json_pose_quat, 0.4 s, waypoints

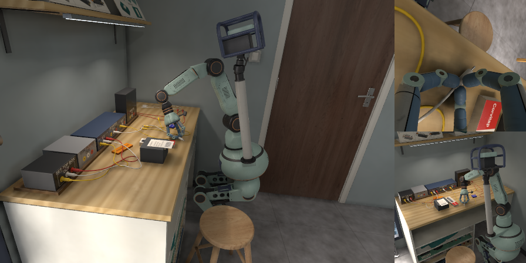R 306 228 14, -48 27 -83, 7 96 28, 7, tips 0 -10 133, 10 6 133, -12 7 132. Base. Camera 155 1435 569, 4 -92 -39, -99 -7 7
{"arm": {"position": [0.306, 0.228, 0.014], "rotation": [0.253, 0.002, -0.957, -0.144], "gripper": 0.007, "thumb": [0.000, -0.010, 0.133], "index": [0.010, 0.006, 0.133], "middle": [-0.012, 0.007, 0.132]}, "base": [0.000, 0.000, 0.000]}

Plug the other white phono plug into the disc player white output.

{"arm": {"position": [0.312, 0.236, 0.042], "rotation": [0.252, 0.000, -0.957, -0.144], "gripper": 0.000, "thumb": [0.000, -0.006, 0.129], "index": [0.002, 0.001, 0.127], "middle": [-0.002, 0.001, 0.127]}, "base": [-0.001, 0.000, 0.000]}
